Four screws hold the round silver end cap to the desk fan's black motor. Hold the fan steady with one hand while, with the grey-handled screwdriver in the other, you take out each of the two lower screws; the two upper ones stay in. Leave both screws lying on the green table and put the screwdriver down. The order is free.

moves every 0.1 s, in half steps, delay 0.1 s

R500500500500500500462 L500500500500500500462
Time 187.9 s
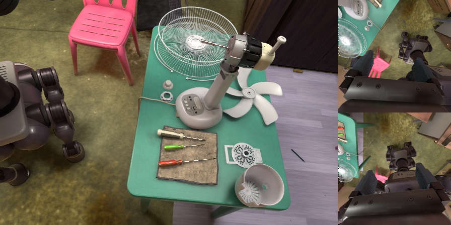C559 R393538287500600500410500456094e316511252 L472557342500600500410500457094e468531425

R506510504509506494500 L505516496501496502500
R515528511523514489500 L513540490501492502500
R524548518538522481500 L523568482501486504500
R533562523552530473500 L533590474501480504500
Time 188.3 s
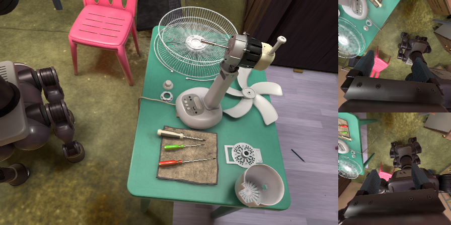C559 R395542289506599510408509462068e316513250 L473562340499600501412500453084e469531425

R540570529558536468500e467572444 L538602472501476504500
R542572529561538465500e464576448 L545606473503474501500
R542570529563538464500e466578453 L552604475503470497500
R541570527565538463500 L558602473504468494500
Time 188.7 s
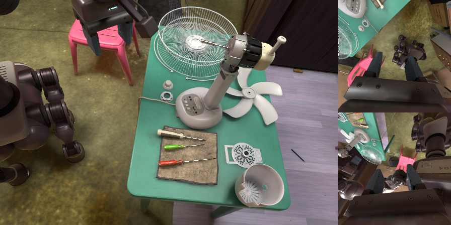C559 R403556295534583544408539496056e311527239 L482583335497600502421499438056e473532420

R542570524564538466500 L559600475505468491500
R542570520560536467500 L559598481505468491500
R543568515555534470500 L554592489501468491500
R542572509547532477500 L546586497498470494500
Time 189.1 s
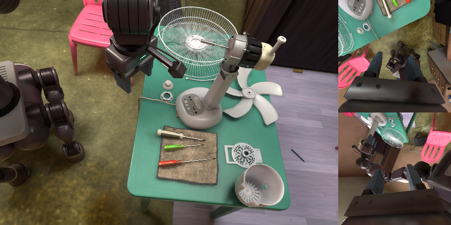C559 R412571300564548560424551540056e306544231 L494604330501600505438505422056e481536412

R544574502542530481500 L541582501496472495500
R547584494535530486500 L546588503496470495500
R552596484533530491500 L552598505493464494500
R557604475530530494500 L554600506493460494500
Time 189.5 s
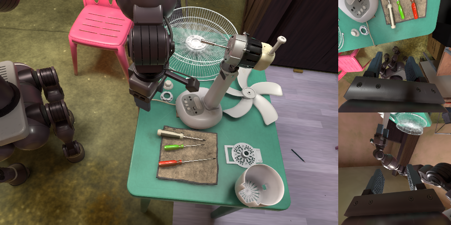C559 R421587300581523555441543569056e313546231 L503622330503600503456504410056e486540407

R559610470529528497500 L553596505493458492500
R557606471527528498500 L546576503493464492500
R557604475527528498500 L534554504493472494500
R556604478527530498500e554612506 L520528503496484495500
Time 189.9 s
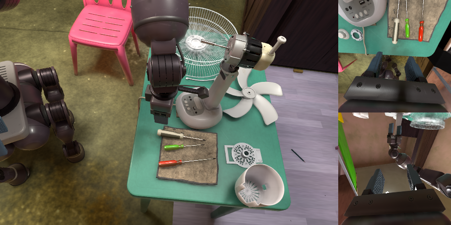C559 R433609294591511541458528586056e328560231 L514640331507600500483501402056e491548402

R557606475529530497500e548618513 L507512502499494498500
R554602474529528497500e540618519
R551596476526526496500e531614524
R541578479521520498500
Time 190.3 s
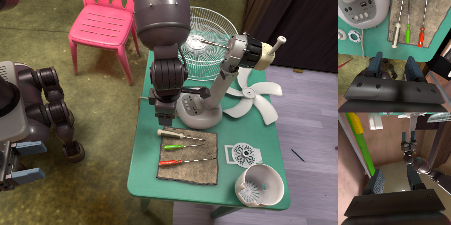C559 R445631290597503523477509597056e338584233 L516643331509600499488500401056e492550401

R531558486514516499500
R518532491508510499500
R506514498 L500500500
hold
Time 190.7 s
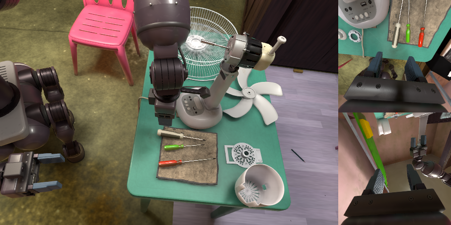C559 R450641287599500514486500599056e341600238 L515643331509600499487500401056e492550401

hold
hold
R500512500503500501500e481544497 L500512500e502506495
R501534502503500503500e460612492 L500532500503500501500e503510480
R500558500503500503500e453660491 L498552501503500503500e503510464
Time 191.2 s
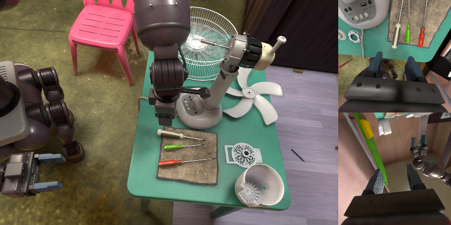C559 R450643287599500513487499599056e340602238 L516644331509600499487500401056e492550401

R501560497503500501500e463660493 L500558500e499502453
R499548498e474636493 L502546499e493492451
R498530501e486608491 L501532502e486482449
R500516500497500497500e496582484 L501518497497500497500e480474450
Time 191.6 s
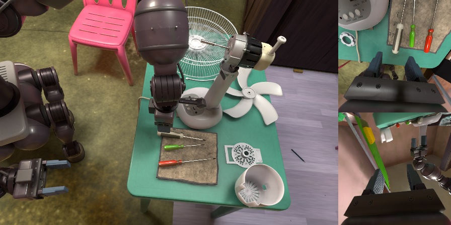C559 R450655287599501513487498599056e333634236 L515656331507600501487502401056e492551393

R502500499495500498500e497548493 L501502497e481474469
R500490500e496516500 L500492500497500499500
Re495500504
hold
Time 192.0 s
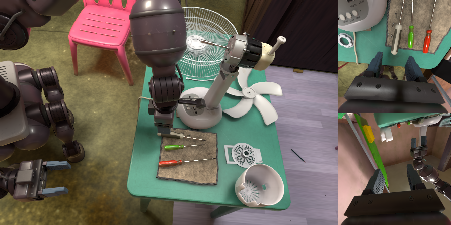C559 R450654287599500513487501599056e332645234 L515655331509600499487500401056e488546386

hold
L501520497500498500483
L502534499
L504550499
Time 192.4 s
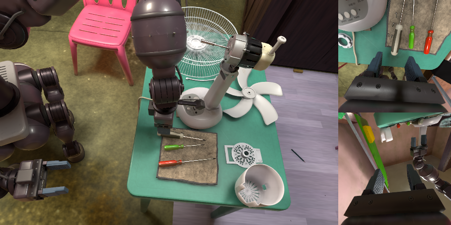C559 R450654287599500513487500599056e332645235 L515658331509600499488500401056e489548386

L505552496
L504544499
L503538501500500500500
R500502500 L502536499
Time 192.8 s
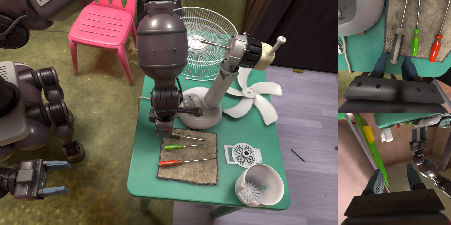C559 R450655287599500513487500599056e332645235 L517668331509600499488500401039e494556385

L500532500
L500518500
hold
hold
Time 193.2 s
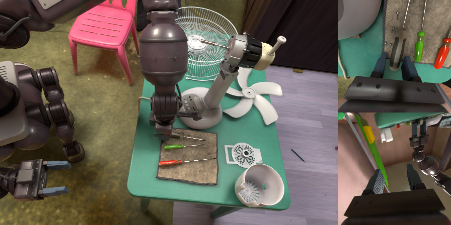C559 R450655287599500513487500599056e332645235 L517673331508600499488500401039e497562385

hold
L498502501
L496502501500500500461
hold
L501500502
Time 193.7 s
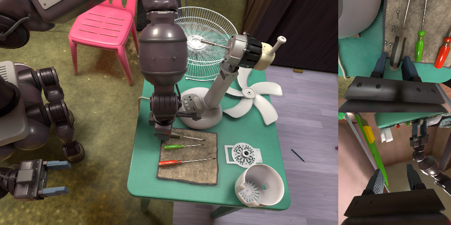C559 R450655287599500513487500599056e332645235 L516674331508600499488500401039e497562385

hold
hold
hold
hold
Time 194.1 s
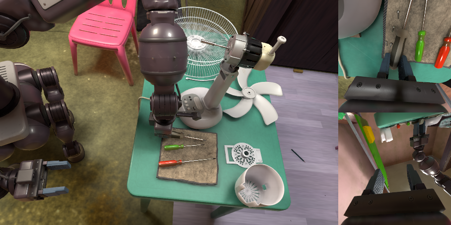C559 R450655287599500513487500599056e332645235 L516674331508600499488500401023e497562385

hold
L500500500500500500511
hold
hold
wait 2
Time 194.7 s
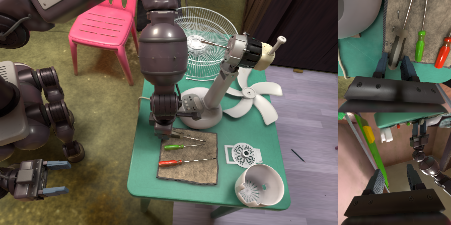C559 R450655287599500513487500599056e332645235 L516674331508600499488500401034e497562385

hold
L500504500502500506500
L500512500501500514500
L499516498502500516500
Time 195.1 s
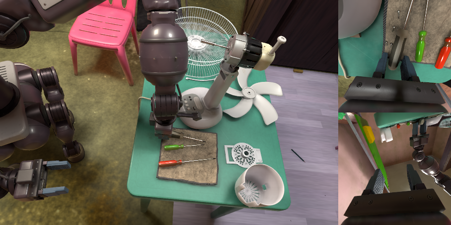C559 R450655287599500513487500599056e332645235 L516674331506600500488501401034e497562385

L500514500
L500508500501500502466
hold
hold
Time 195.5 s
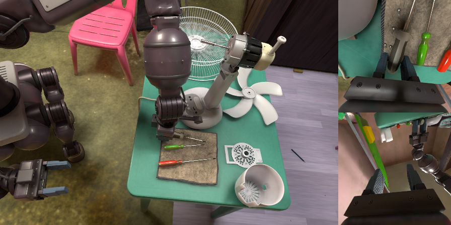C559 R450655287599500513487500599056e332645235 L516676331500600500488500401034e498566385

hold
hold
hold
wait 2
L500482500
